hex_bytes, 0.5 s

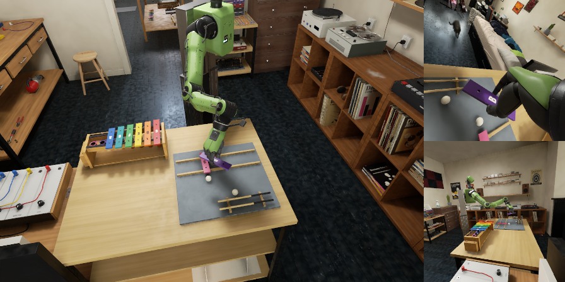R -14 799 752, -4 100 -1, -53 -3 -85, 15, tips 15 25 124, 16 67 126, 7 45 63, -10 43 56. Base. Camera 981, -2 68 74, 100 3 0

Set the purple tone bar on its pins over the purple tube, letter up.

7F58077FD7FA7F7804FE480481A7F38027E27F58008008008008008008008004E5
